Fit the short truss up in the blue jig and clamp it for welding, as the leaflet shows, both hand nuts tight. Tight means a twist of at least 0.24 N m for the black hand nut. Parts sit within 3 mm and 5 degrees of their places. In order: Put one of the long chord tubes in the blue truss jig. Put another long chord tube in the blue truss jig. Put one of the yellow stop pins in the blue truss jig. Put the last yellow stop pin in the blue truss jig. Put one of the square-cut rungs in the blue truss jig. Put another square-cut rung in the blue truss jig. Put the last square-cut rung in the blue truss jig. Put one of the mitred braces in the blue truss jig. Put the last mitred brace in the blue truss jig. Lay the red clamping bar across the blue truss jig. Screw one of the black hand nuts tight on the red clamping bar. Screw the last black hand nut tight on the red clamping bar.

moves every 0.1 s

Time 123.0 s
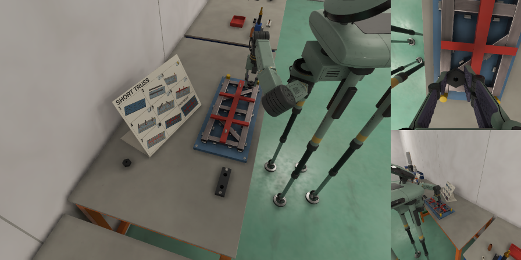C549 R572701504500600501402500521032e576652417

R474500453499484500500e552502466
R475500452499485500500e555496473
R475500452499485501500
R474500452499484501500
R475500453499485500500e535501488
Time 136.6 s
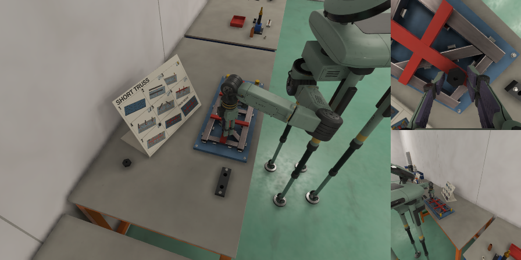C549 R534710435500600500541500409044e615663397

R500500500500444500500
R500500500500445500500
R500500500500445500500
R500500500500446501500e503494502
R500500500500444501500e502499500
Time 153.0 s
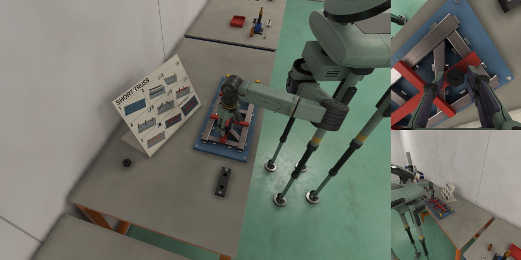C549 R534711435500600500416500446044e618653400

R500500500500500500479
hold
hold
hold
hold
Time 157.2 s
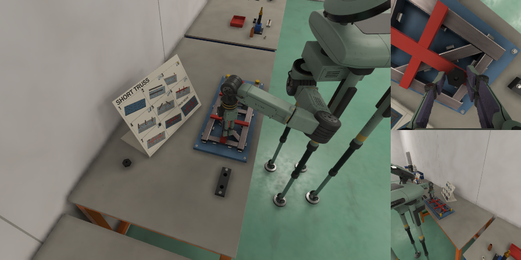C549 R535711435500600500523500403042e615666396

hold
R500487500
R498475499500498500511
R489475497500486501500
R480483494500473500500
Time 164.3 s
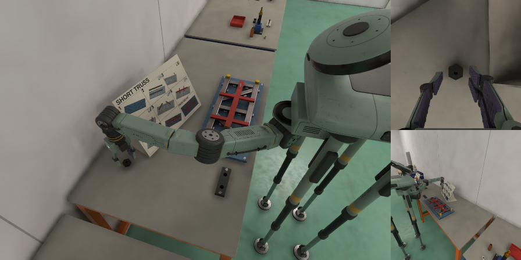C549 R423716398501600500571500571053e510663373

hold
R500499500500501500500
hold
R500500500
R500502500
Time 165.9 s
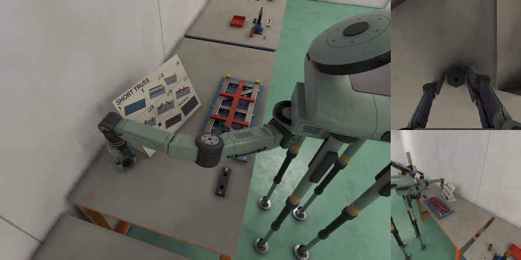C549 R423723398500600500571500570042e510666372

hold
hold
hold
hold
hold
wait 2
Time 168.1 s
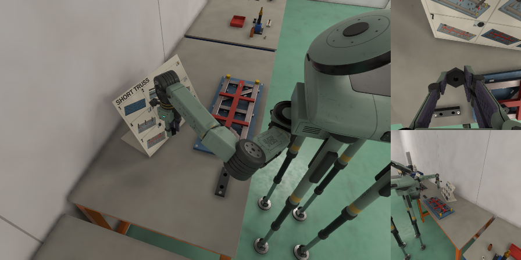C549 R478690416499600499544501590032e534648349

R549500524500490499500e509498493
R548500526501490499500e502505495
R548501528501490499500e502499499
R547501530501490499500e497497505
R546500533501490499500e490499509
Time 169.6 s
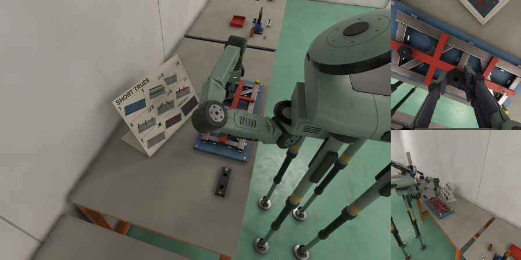C549 R542690476500600500489500599032e511646390

R527500548501491499500e488506564
R526500549501491500500e497498560
R525501550501490500500e502499559
R523502549501490500500e505502558
R523507550501491500500e509501554
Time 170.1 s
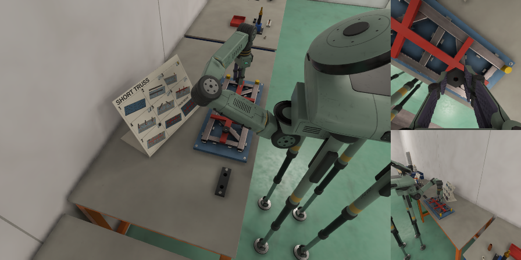C549 R556691502500600499472501596032e509646424

R521512547501492500500e513498546
R517520539501493500500
R512527527501495500500
R506526514
R501521505
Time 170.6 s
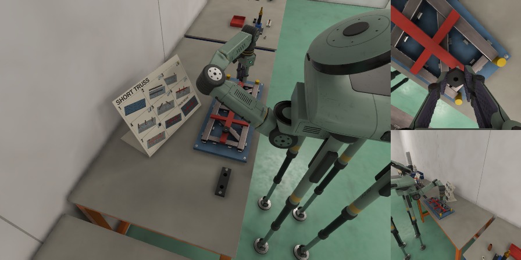C549 R563702517500600499463501593032e514648442

R499512501
hold
hold
hold
R498500501
R497501503500499500500
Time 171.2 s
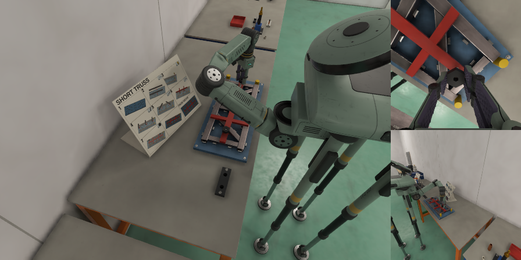C549 R563704518500600500463500593032e513649442

R498503502
R499505501
R500506500
R500507500
R500508500
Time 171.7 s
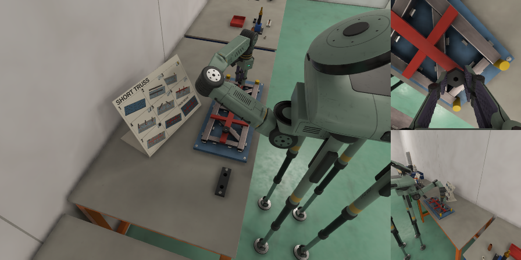C549 R562707518500600500462500593032e513650443

R500508500
R500507500
R500506500
hold
hold
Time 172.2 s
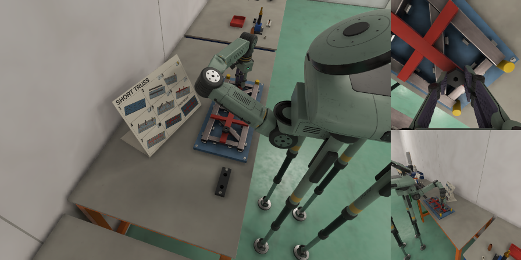C549 R562710518500600500462500593032e513651443

R499501500500523500500e496512503
R499501500500546500500
R499501500500555500500
R499501500501556500500
R499501500501556500500
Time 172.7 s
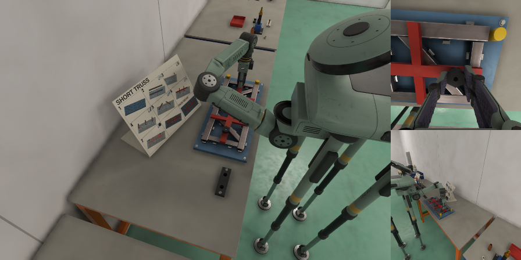C549 R562710518500600500536500593032e510659445

R499501500500555500500e497518506
R499501500500556500500
R499501500501556500500e499508502
R499501500501555500500e500501500
R499501500500556500500
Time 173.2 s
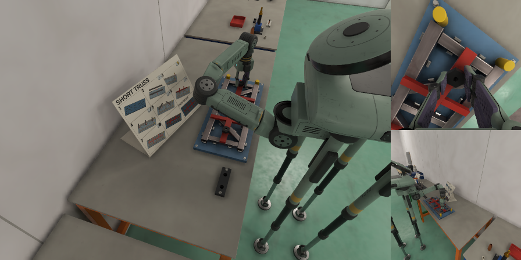C549 R562710518500600500599500515032e509665447

R499501500500554500500e500498499
R499501500501556500500
R499501500500556500500e500502501
R500501500500555500500e501496499
R500501500500555500500
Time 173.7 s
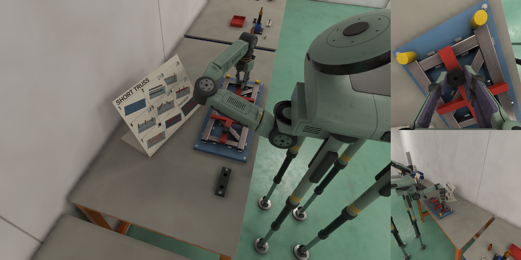C549 R562710518500600500564500423032e509665447

R500501500500556500500e500499500
R500501500500555500500e500497499
R500501500500555500500
R500501500500555500500e500501500
R500501500500555500500e501497500
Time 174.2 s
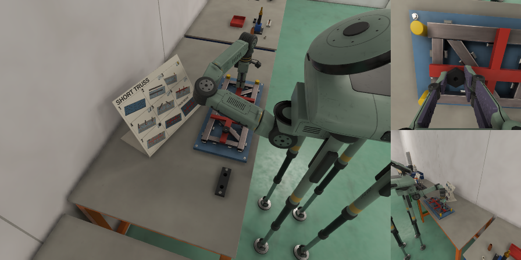C549 R562710518500600500465500406032e509665447

R500501500500555500500
R500501500500556500500e500499499
R500501500500556500500e500498499
R500501500500554500500
R500501500500549500500
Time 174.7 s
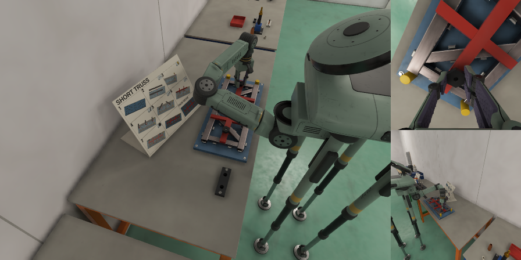C549 R562710518500600500402500482032e509666447

R500500500500541500512
R500500500500524500500
R499499500
hold
R500499500
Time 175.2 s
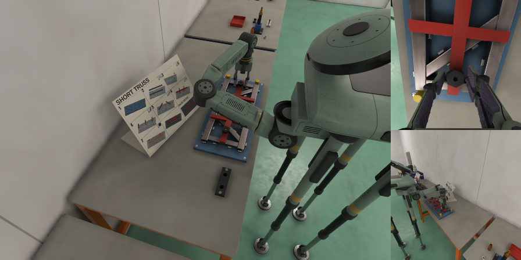C549 R562710518500600500402500521044e509669448

hold
hold
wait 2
R500500500500477500500e503475492
R500500500500454500500
R500499500500445500500
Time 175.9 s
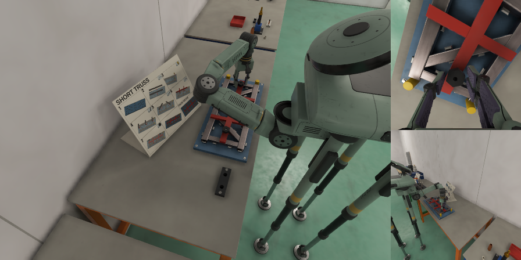C549 R562710518500600500401500487044e510662446

R500500500500445500500e502490497
R499500500500444500500
R500499500500445500500
R500499500501445500500e503488496
R500500500501445500500e501495497
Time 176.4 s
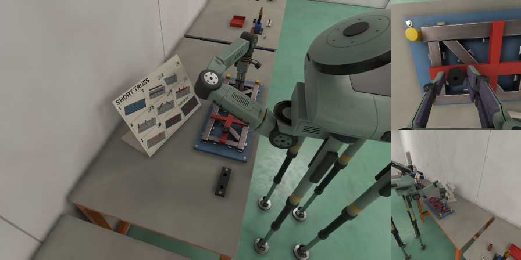C549 R562710518500600500461500408044e512655444

R500501500500445499500e499503500
R500500500500445499500e499502500
R500500500500444500500e499503501
R500500500500444500500
R500500500500445500500e500502501
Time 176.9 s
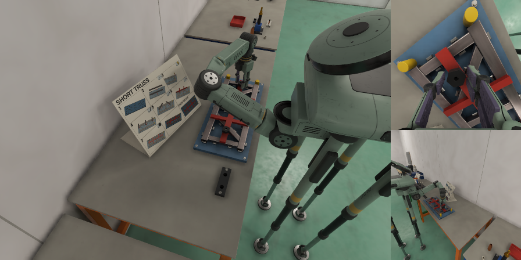C549 R562710518500600500568500427044e512654444

R500500500500445500500
R500500500500445500500e500501501
R500500500500445500500e499502501
R500500500500445500500e499504502
R500500500500445500500e499502500
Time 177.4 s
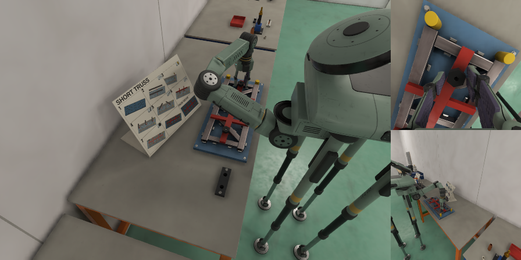C549 R562710518500600500597500522044e511655444

R500500500500445500500e501497499
R500500500500446500500e500500500
R500500500500444500500
R500500500500445500500e499502500
R500500500500445500500e499502500
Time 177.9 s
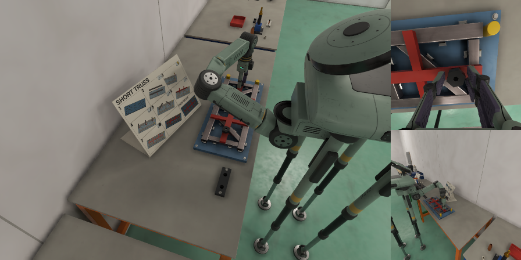C549 R562710518500600500530500595044e511655444

R500500500500446499500e500501500
R500500500500452500500e499502500
R500500500500461500500
R500500500500478500500
hold
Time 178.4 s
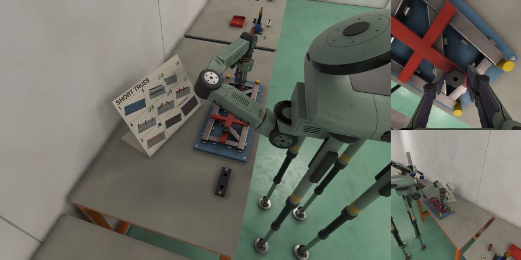C549 R562710518500600500464500593044e512654444

hold
R500500500500500500479
hold
hold
hold
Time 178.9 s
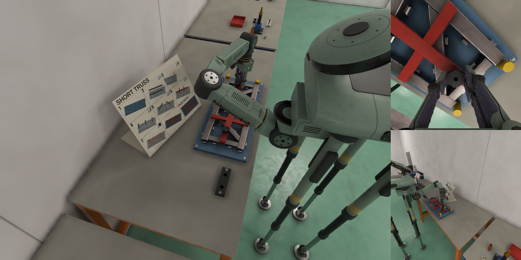C549 R562710518500600500464500593033e512654443

hold
hold
hold
hold
R500501500500524500500
R500501500500547500500
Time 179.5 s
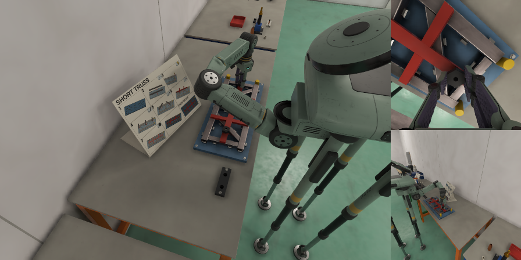C549 R562710518500600500478500598032e511655444

R500501500500554500500e495521506
R500501500500555500500
R500500500500554500500
R500500500500555500500
R500500500500556500500e499504501
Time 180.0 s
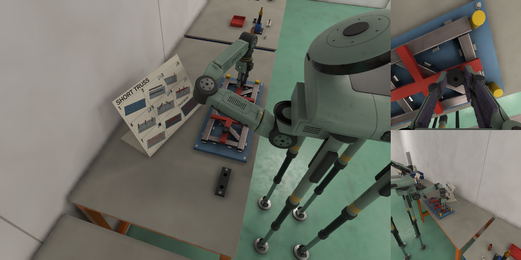C549 R562710518500600500572500569032e509664447

R500500500500555500500
R500501500500555500500e500503501
R500501500500555500500e501496499
R500501500500555500500
R499501500500554500500e498506500
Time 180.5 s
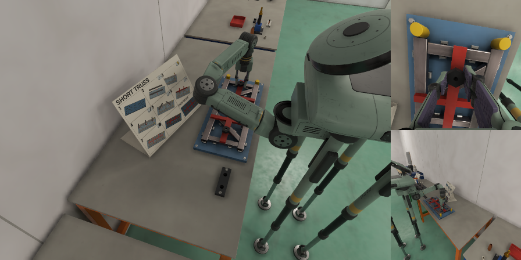C549 R562710518500600500596500473032e509665447

R499501500500555500500e500498499
R499501500500555500500
R499501500500555500500e500500500
R499501500500556500500e501497500
R499501500501556500500
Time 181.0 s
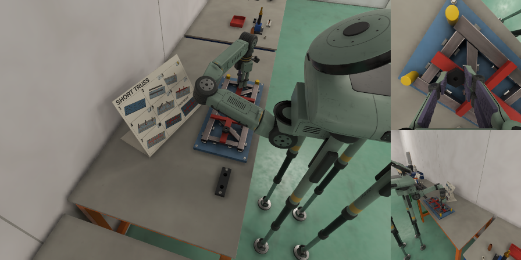C549 R563710518500600500525500403032e509665447

R499501500501555500500e501498500
R499501500500555500500
R499501500501555500500e500501500
R499500500501555500500e500497498
R499500501501556500500
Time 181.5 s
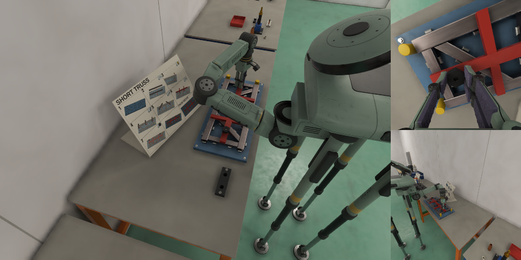C549 R563710518500600500428500430032e509665447

R499501501500555500500e500498499
R499501501501554500500e500495497
R499501501501548500500
R499500501500540500512
R500500501500524500500
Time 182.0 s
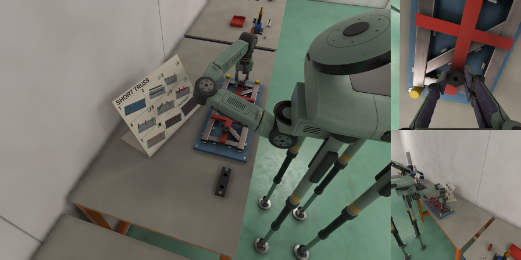C549 R562710518500600500400500509033e509666447

R500500500
R500500500501501500500
hold
R500500500500500500500
hold
hold
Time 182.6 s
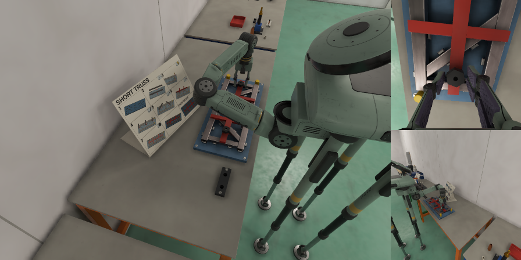C549 R562710518500600500403500523044e509667447

R500500500500477500500
R500500500500454500500
R500500500500446500500
R500500500500444500500
R500500500500445500500
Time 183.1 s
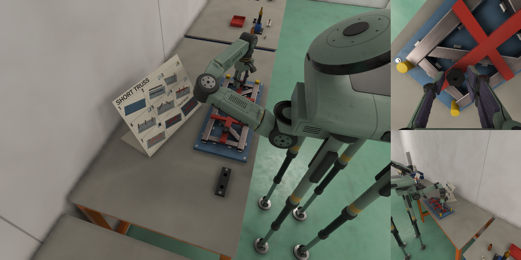C549 R562710518500600500413500450044e510661446

R500500500500444500500
R500500500500445500500
R500500500500445499500e500496497
R500499500501444499500
R499500500500444500500e499503500
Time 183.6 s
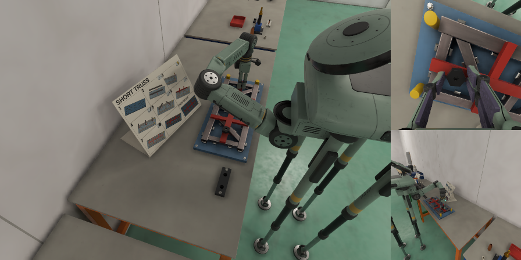C549 R562710518500600500501500400044e512654443

R500500500500446500500e500502501
R500500500500445500500e499505502
R500500499500444500500e500500500
R500500500500444500500e500501501
R500500500500444500500e500500500
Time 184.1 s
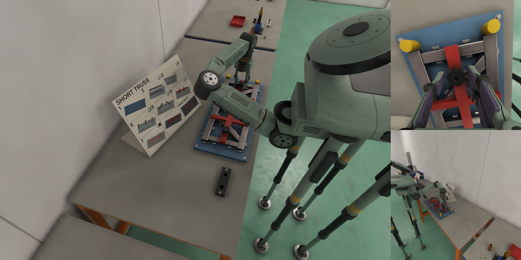C549 R562710518500600500591500458044e511655444

R500500500500444500500e501498500
R500500500500444500500e500500500
R500500500500446500500
R500500500500444500500e499502500
R500500500500445500500e499502500
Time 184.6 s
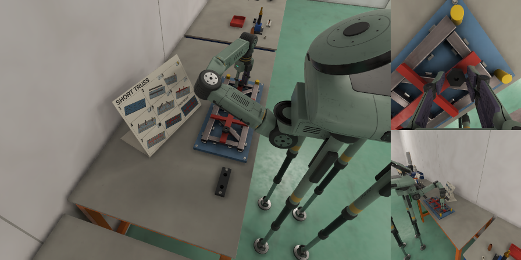C549 R562710518500600500581500558044e511655444

R500500500500446500500e499505502
R500500500500445500500e500500500
R500500500500444500500e500500500
R500500500500446500500e500500500
R500500500500451500500
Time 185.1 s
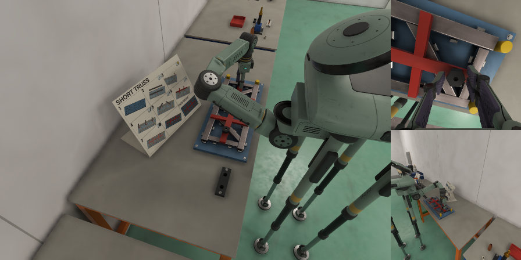C549 R562710518500600500493500600044e511655444

R500500500500458500500
R500500500500474500500
R500500500500491500500
hold
R500500500500500500479
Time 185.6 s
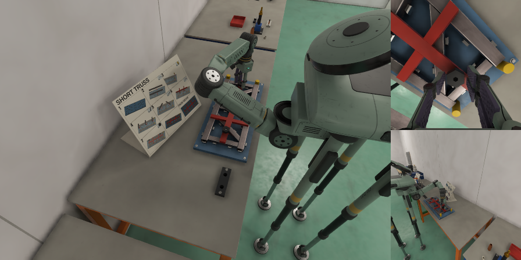C549 R562710518500600500462500592044e513651443

hold
hold
hold
hold
hold
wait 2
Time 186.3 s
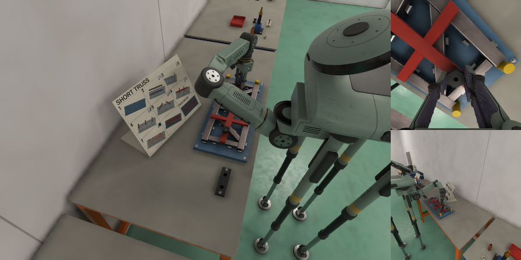C549 R562710518500600500462500592032e513651443

R500500500500524500500e496512503
R500500500500547500500
R500500500500554499500
R500500500500555500500
R500500500500556500500
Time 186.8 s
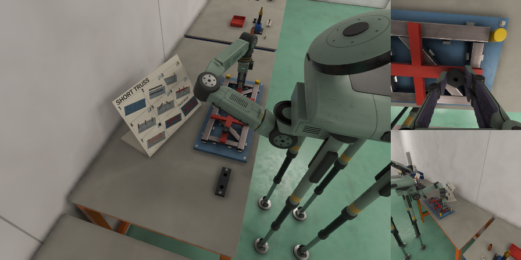C549 R562710518500600500536500593032e510659445

R500500500500555500500e496519505
R500500500500556500500
R500500500500556500500e499508503
R500500500500555500500e500499500
R500500499500556500500
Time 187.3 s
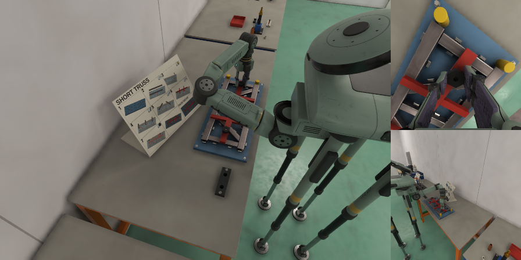C549 R562710519500600500599500517032e509665447

R500500499500556500500e500499499
R499500499500556500500e501497499
R499500500500555500500
R499500500500555500500e500498499
R499500500500555500500
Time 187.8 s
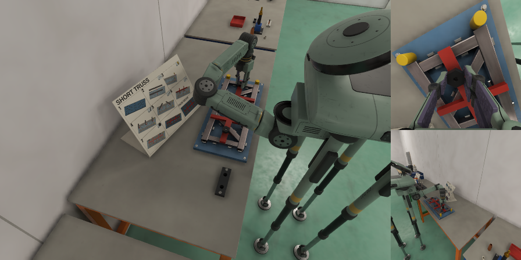C549 R563710518501600500563500422032e509665447

R499500500500554501500e500497499
R499500500500555501500e501496500
R499500500500555500500
R499500500500556500500e500501500
R499500500500556500500e500496498
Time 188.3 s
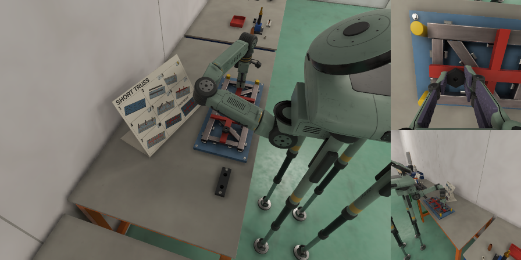C549 R563710518501600500465500406032e509666447

R499500500501555500500
R499500501501556500500e500497498
R499500501501556500500
R499500501501553500500
R499500501500549500500e500497499
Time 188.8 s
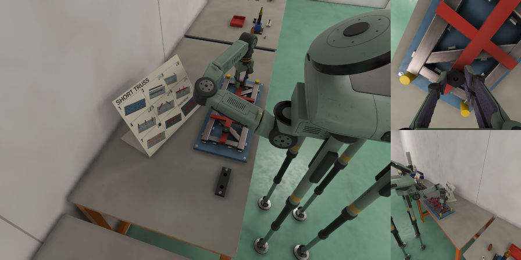C549 R562711518500600500402500481032e509667447

R499500501501542500512e501491497
R500500501501525500500
hold
R500500500
hold
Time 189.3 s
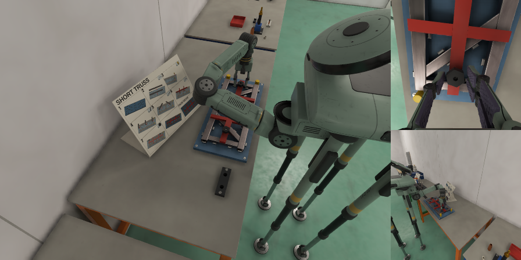C549 R562710518500600500402500522044e509665447

hold
R500500500500477500500
R500500500500454500500
R500500500500446500500
R500500500500444500500
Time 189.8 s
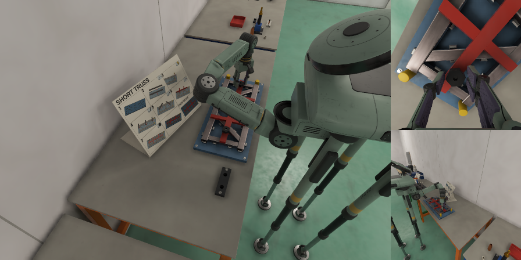C549 R562711518500600500409500458044e510660445

R500500500500445499500
R500499500500444499500e503489497
R500499500500444500500e501495498
R500500500500444500500e501496499
R500500500500445500500e499501499
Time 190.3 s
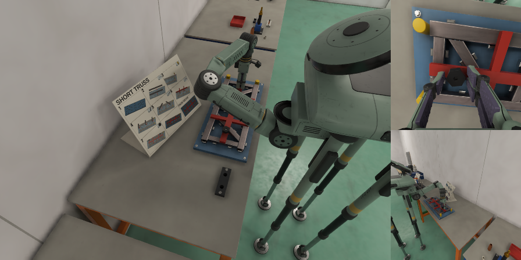C549 R562710518500600500480500402044e511655444

R500500500500445500500
R500500500500445500500e500502501
R500500500500445500500e499502500
R500500500500444500500e499502500
R500500500500444500500e500500500
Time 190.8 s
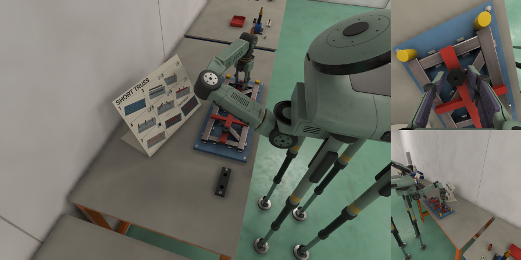C549 R562710518500600500581500442044e511655444

R500500500500446500500e499503500
R499500500500444500500e499501499
R500500500500444500500e500498499
R500500500500445500500e500501501
R500500500500445500500
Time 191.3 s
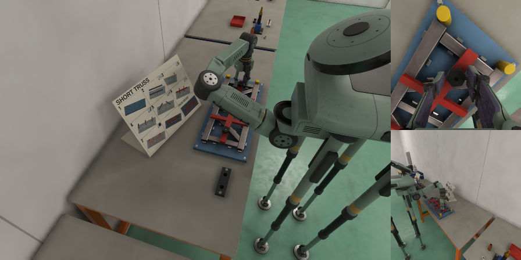C549 R562710518500600500591500541044e511656444

R500500500500444500500e500500500
R500500500500446500500e500501501
R500500500500445500500e499502500
R500500500500444500500e500500500
R501500500500445500500e501498500
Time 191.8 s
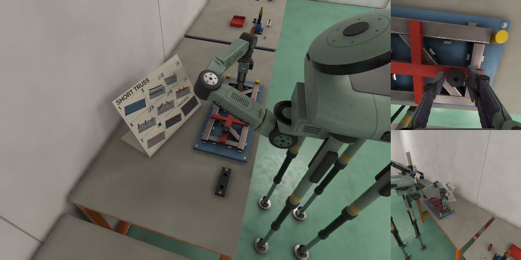C549 R562710518500600500511500599044e511655444

R500500500500448500500e500502501
R500500500500455500500
R500500500500472500500
R500500500500490500500
R500500500
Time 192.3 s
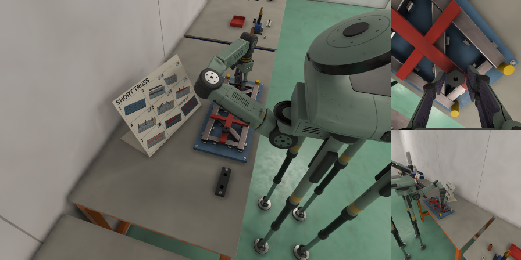C549 R562710518500600500458500591044e512653443

R500500500500500500479
hold
hold
hold
hold
